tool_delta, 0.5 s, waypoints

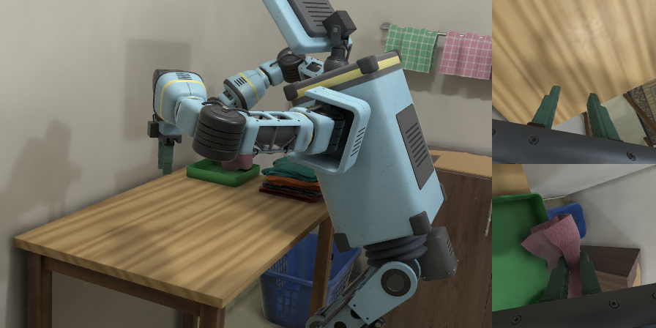R -3 535 2312, 32 62 72, 27 -78 56, 16. L -167 449 1589, 0 100 0, 36 0 -93, 39. Base. Camera 1461, 2 26 97, 100 -8 0

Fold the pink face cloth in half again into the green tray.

R500477489501500500494 L500500500 B500500500
